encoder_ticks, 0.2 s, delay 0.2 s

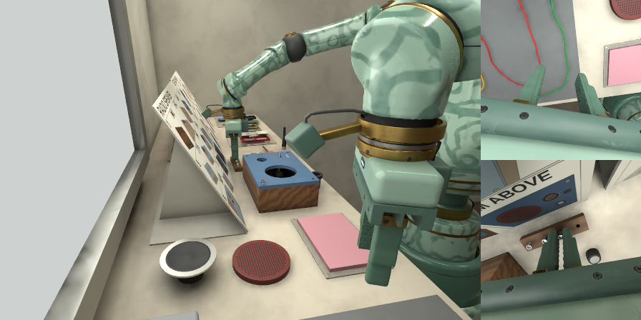R joints 84 30 -102 72 109 -82 70, 549 -207 833, -1 0 -100, -3 -100 0, 8. L joints 100 76 -107 113 112 -91 48, 409 391 934, 1 0 -100, -27 -96 0, 44. Torso joints 337. Base. Camera 556 629 1145, -3 -93 -37, -100 4 -3
3006,2390,883,2869,3287,1113,2839,8,3186,2911,825,3329,3320,1017,2596,44,337,0,0,2048

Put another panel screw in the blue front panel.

3085,2442,886,3037,3327,1036,2885,0,3186,2910,825,3328,3320,1017,2596,44,337,0,0,2048
